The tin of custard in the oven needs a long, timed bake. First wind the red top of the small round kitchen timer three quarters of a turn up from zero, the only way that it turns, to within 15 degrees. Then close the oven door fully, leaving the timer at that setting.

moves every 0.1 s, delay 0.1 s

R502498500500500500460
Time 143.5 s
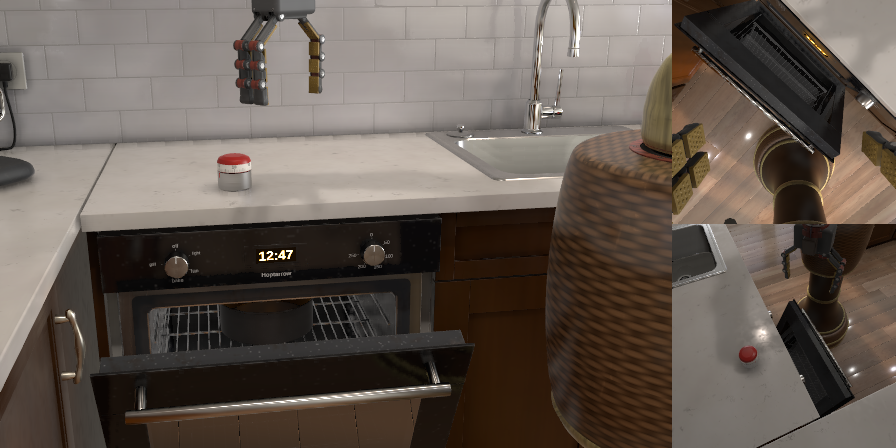C518 R476541541500600500558500582132e550412495

R498500508500494500460
R492504520500483500460
R486508532500474500500
R482510539500468501463
R482511542500465501500
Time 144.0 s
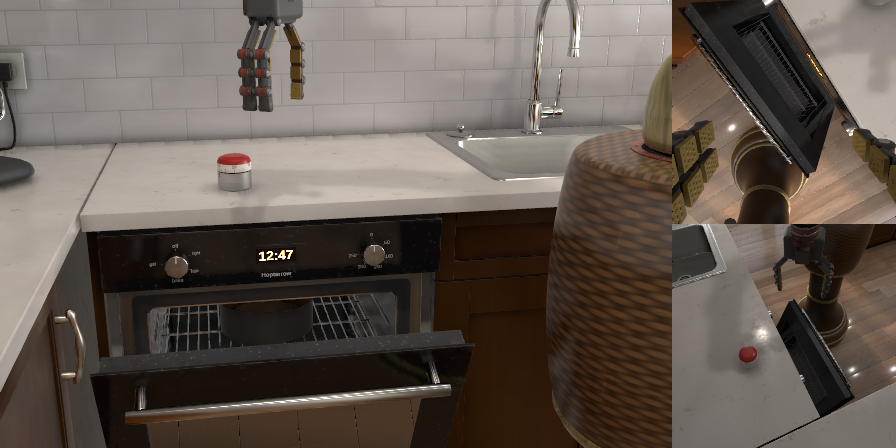C518 R471543550500600500533500594116e546416500

R482510542500464501500
R482510542501465501500
R482510542501465501500
R482511542501464501500
R481510543501464501500
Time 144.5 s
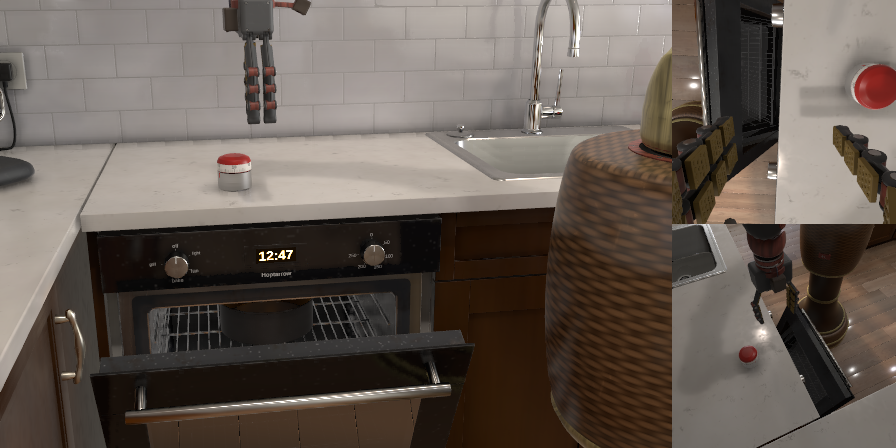C518 R460550573500600499468501595091e535430515

R482512541501464501500
R484514538501464501500
R486519531501464501500
R489522526501464501500
R492524519501468501500
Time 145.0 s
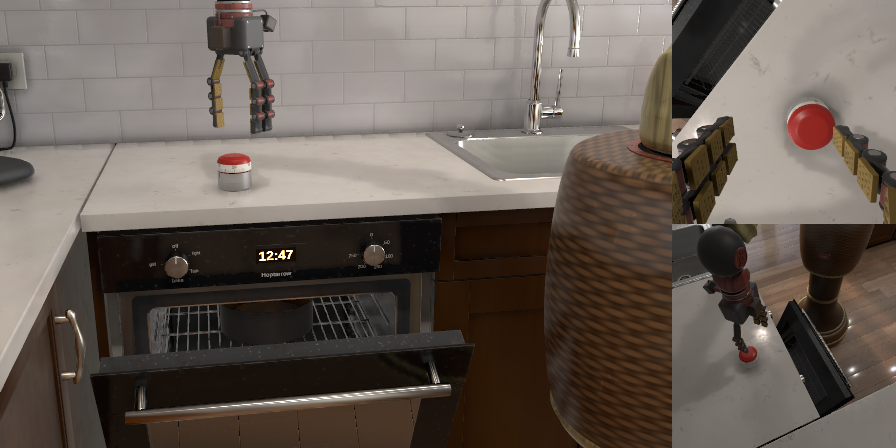C518 R451559593501600499416501554091e527451528

R495521513501473501500
R497514507501482501500
R500505502501492501500
hold
hold
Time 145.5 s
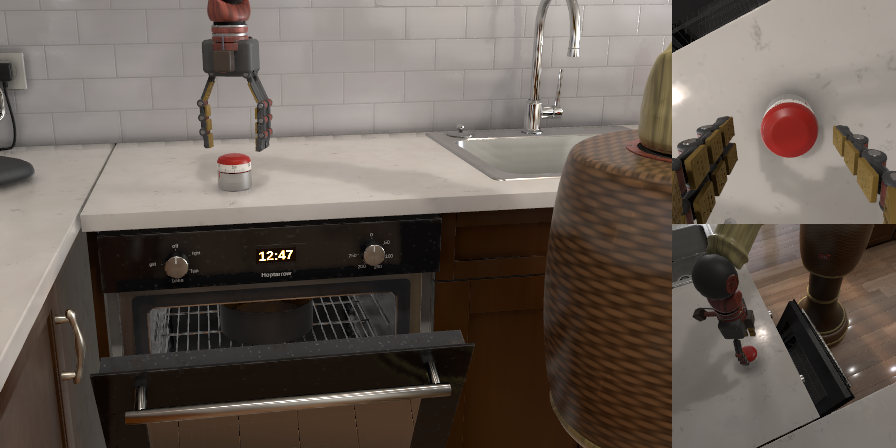C518 R448567599500600500403500523091e524463532

hold
hold
hold
R502497498
hold
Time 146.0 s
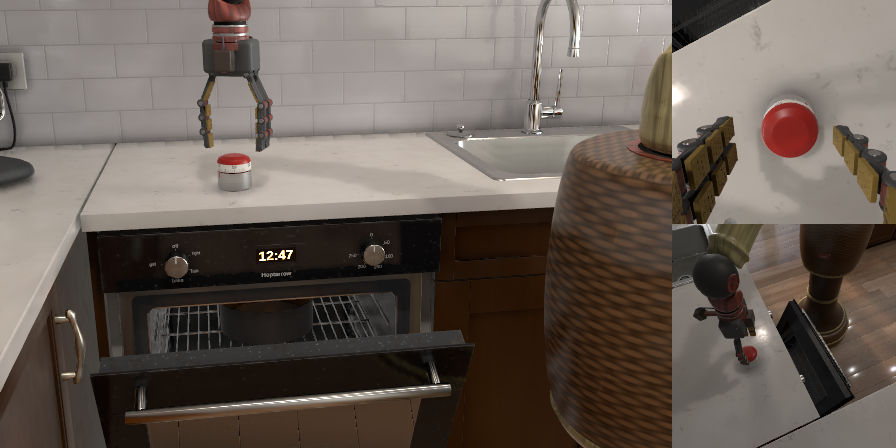C518 R448567599500600500403500523091e524463532

hold
hold
hold
R499508503499500500486
R497516506499500500478
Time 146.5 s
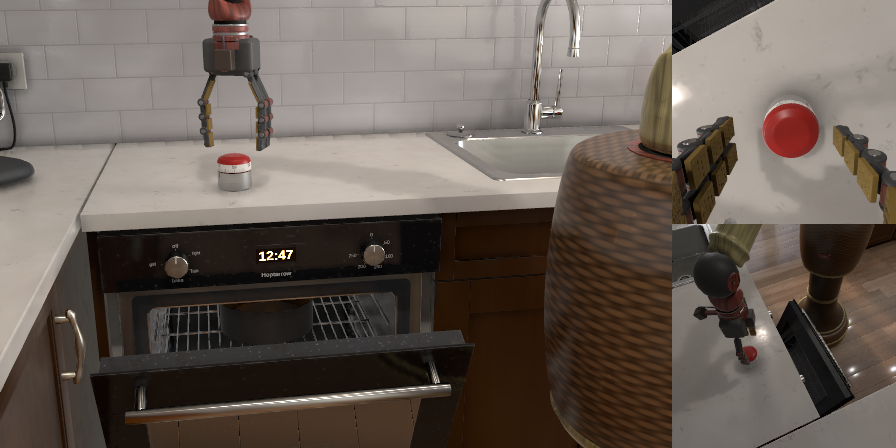C518 R448567598500600500403500523091e524462532

R499522504
R500517502
R502509499
hold
hold
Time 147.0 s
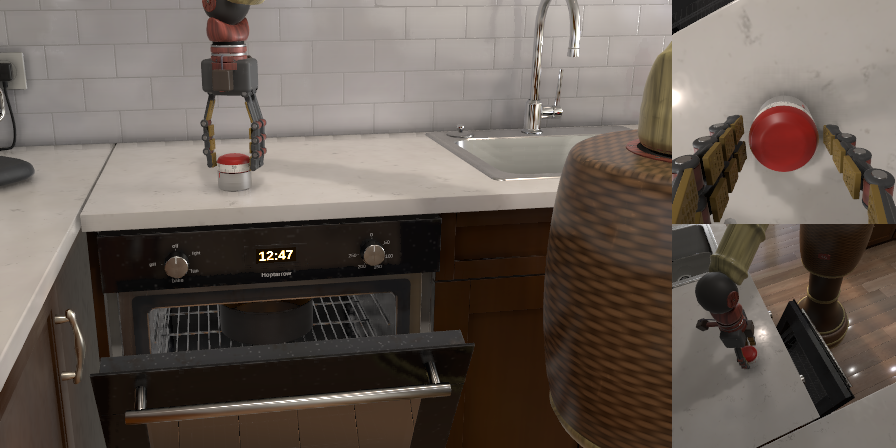C518 R447576600500600499403501523074e522470534

R502498499500500500479
hold
hold
hold
hold
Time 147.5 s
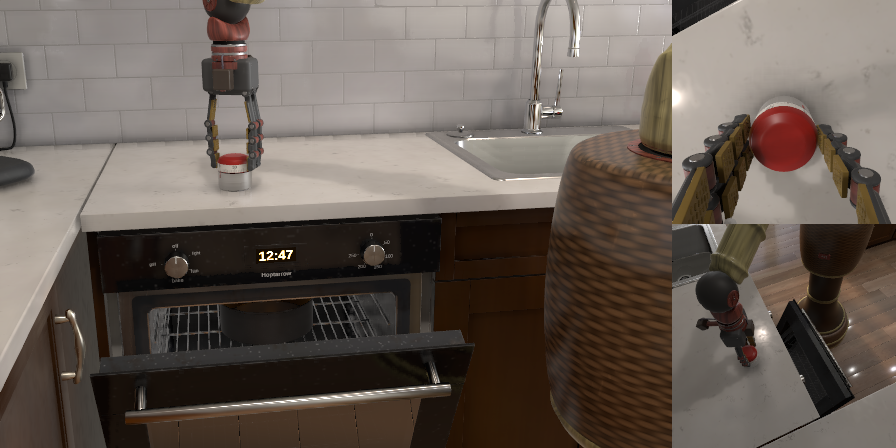C518 R447576600500600499403500523061e522470534

hold
R501500499
R501506499
R501512499500502500500
R502514499500511500500
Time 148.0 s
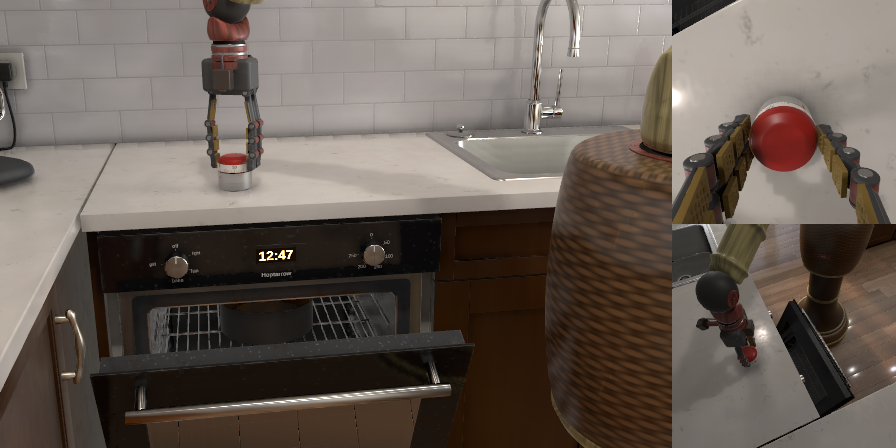C518 R447576600500600499403500523060e522471535

R502514499500523500500
R502514499500537500500
R501514499500548500500
R501514499500554499500
R501514499500555499500
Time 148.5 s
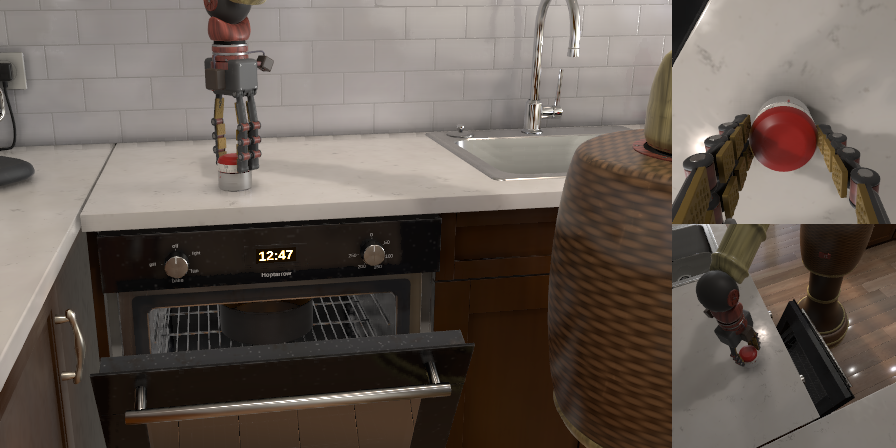C518 R447576600500600499433500574060e521473535

R501514499500555500500
R501514499500555500500
R502514499500555500500
R502514499500555500500
R502514499500555500500
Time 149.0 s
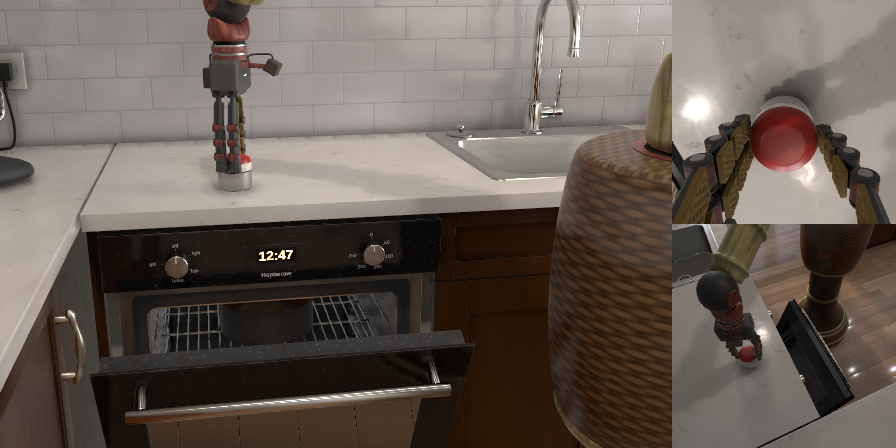C518 R447576600500600500526500597060e521473535

R501514499500555500500
R501514499500554499500
R502514499500554500500
R502513499500555500500
R502513499500555500500
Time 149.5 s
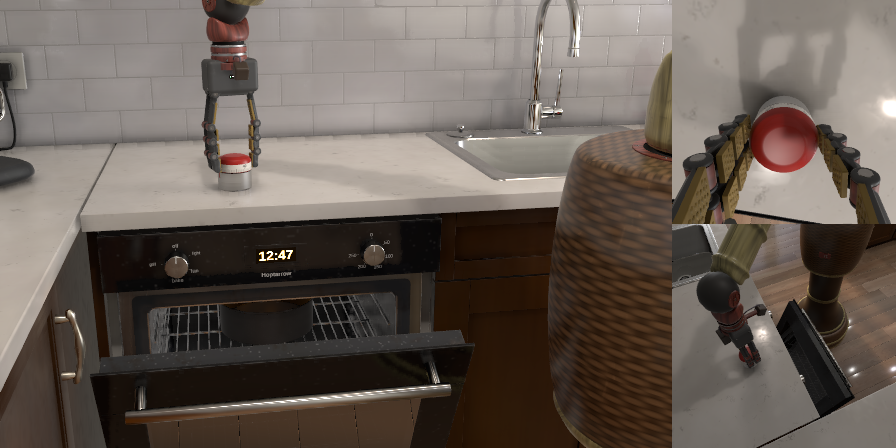C518 R447576600500600500595500531060e521473535

R502513499500555500500
R502513499500555500500
R502513499500555500500
R502513499500555500500
R502513499500555499500
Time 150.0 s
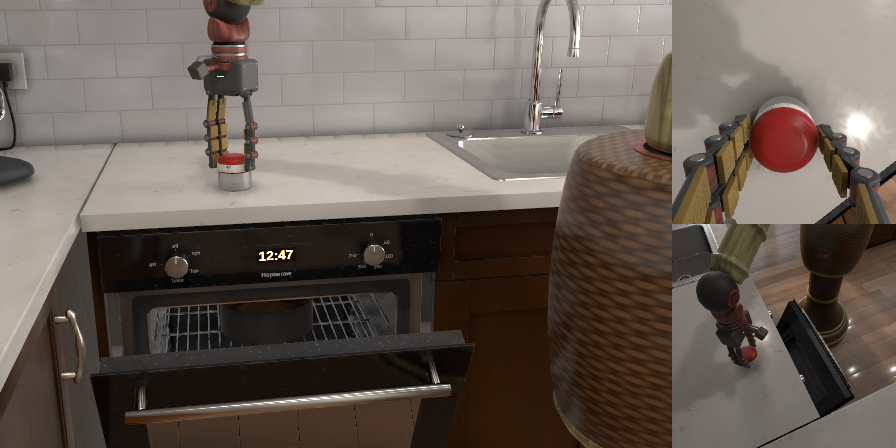C518 R447576600500600499578500437060e521473535

R502513499500555499500
R502513499500555499500
R502513499500553499500
R502513499500543499500
R502512499500532500526
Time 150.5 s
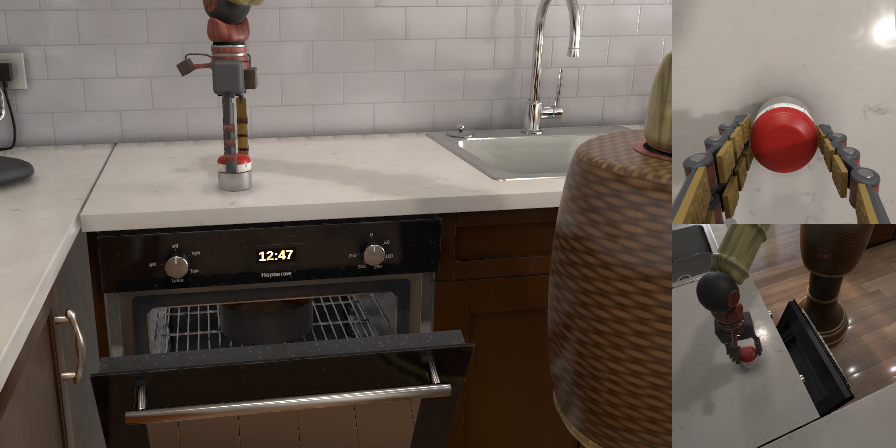C518 R447576600500600499492499400060e521473535

R502506499500518500500
R502500499
R502498499
hold
hold
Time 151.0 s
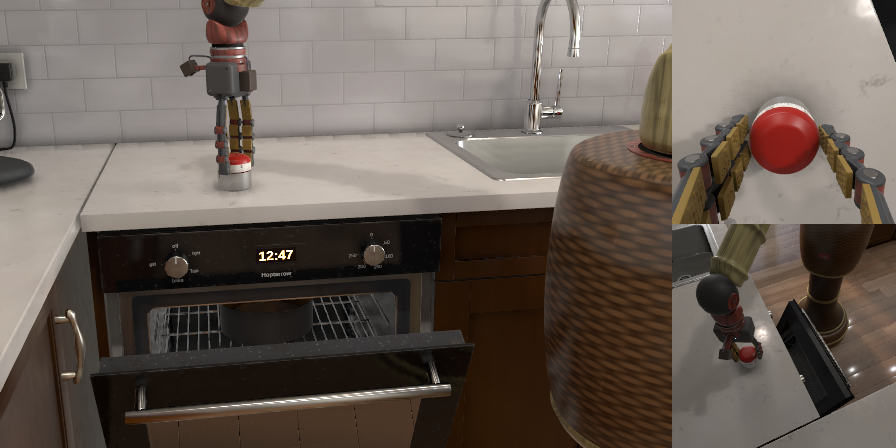C518 R447577600500600499471499404069e521472535

hold
hold
hold
hold
hold
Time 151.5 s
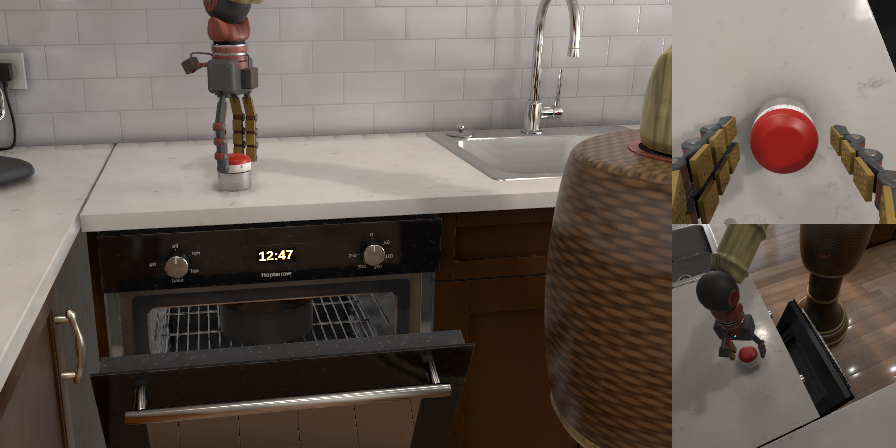C518 R447576600500600499471499404086e522470534

R502498499
hold
hold
R502498499
R502497499
hold
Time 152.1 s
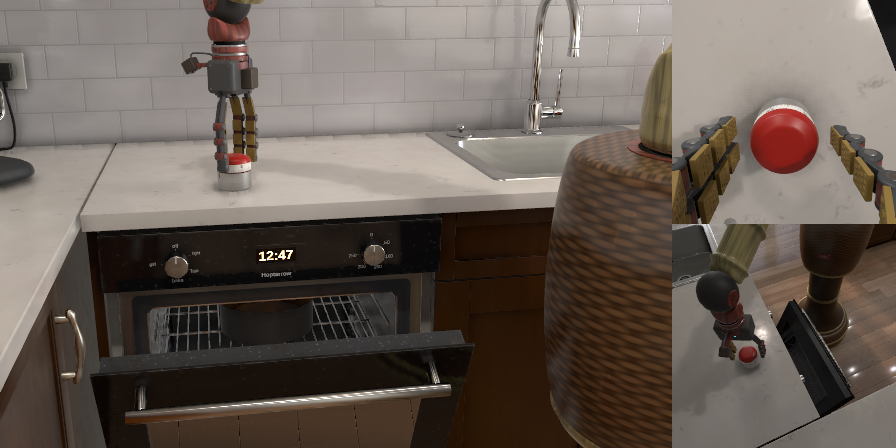C518 R447576600500600499471499404086e522470534

R502498499
hold
hold
R502479499
R502461496500499500500
R504457482500493501500
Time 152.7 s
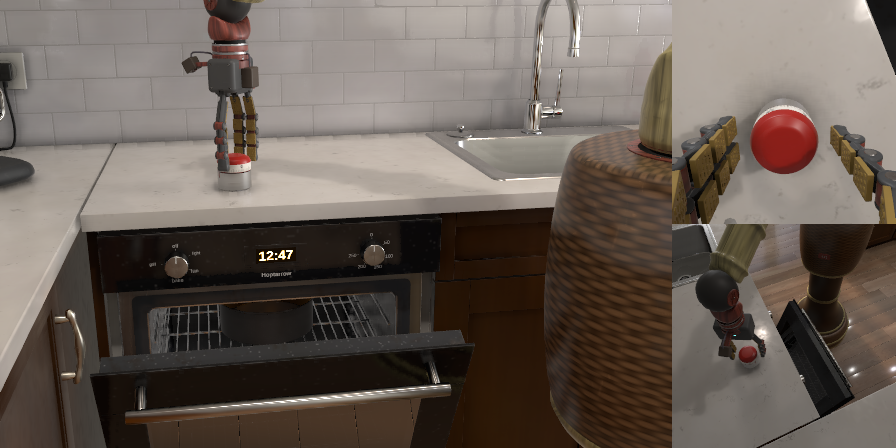C518 R448574600500600499471499404086e523468534

R508471463500486500460
R510488447500480500460
R510502438500476500460
R511513435500474499500
R511517436500474499460
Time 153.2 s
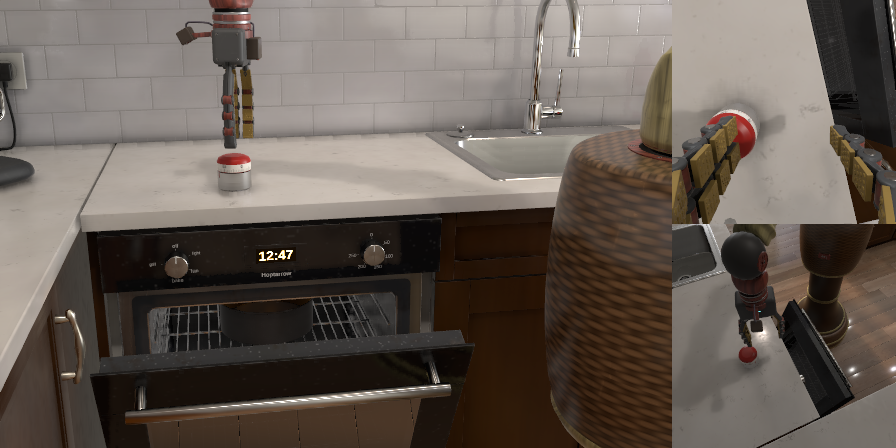C518 R451562580499600500498500400083e527445522

R511521438499474500460
R512525440499473500460
R512530443499473500460
R511534445499474500460
R510537447499474500460
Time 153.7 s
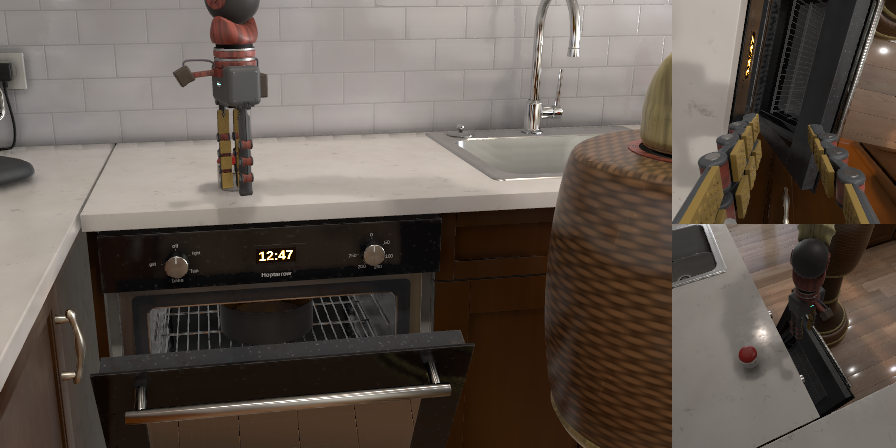C518 R456575547500600501546501411041e526438507

R510539448499474500500
R510539448499474500500
R511539448500474500500
R511539449500475500500
R511540450499475500500
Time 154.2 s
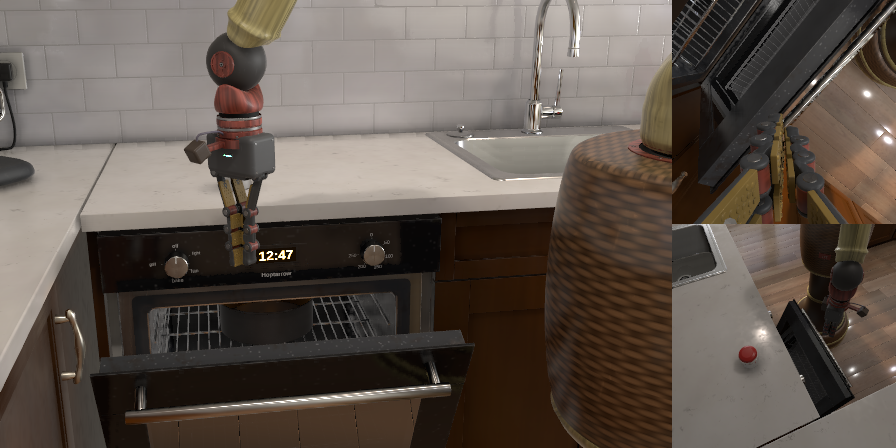C518 R461597519500600501582500443000e520444495

R509543454499475501500
R508547460499475501500
R506553471499477501500
R504556483499479501500
R503558494500482500500
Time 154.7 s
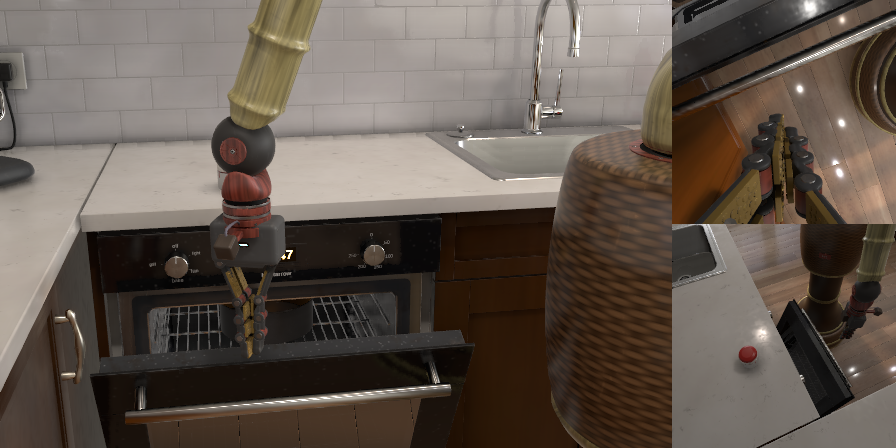C518 R464622496500600500599500485000e511459485

R501557502500485501500
R500553509500487501500
R499544517500489501500
R497523525500493501500
R496502532
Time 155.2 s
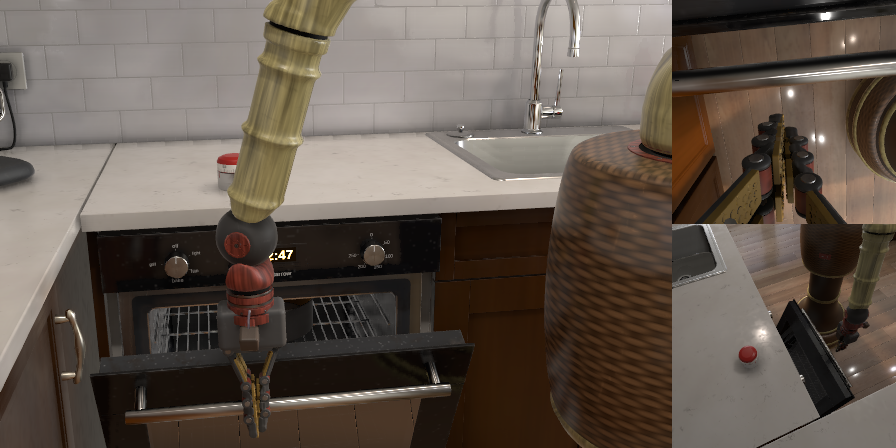C518 R465652497501600500599499513000e504485487

R494487535
R495484538
R494485542
R493485543
R493485542
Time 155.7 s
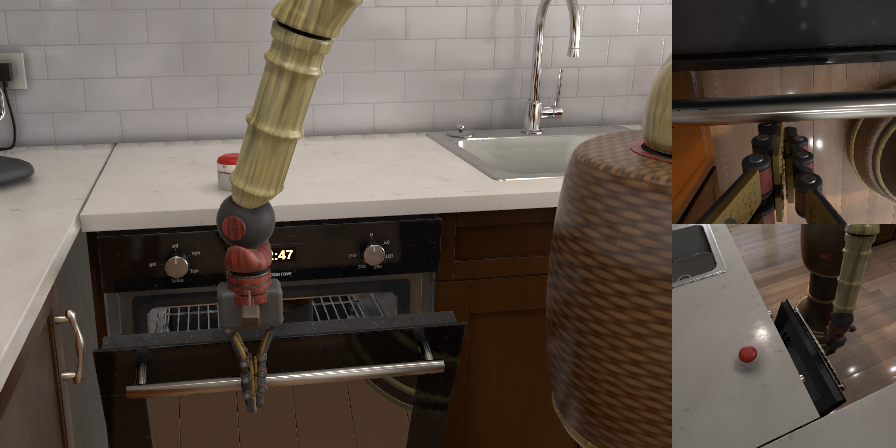C518 R462648514500600500599499516000e506485498

R494485540
R495486536
R496489532
R497491528
R497493526
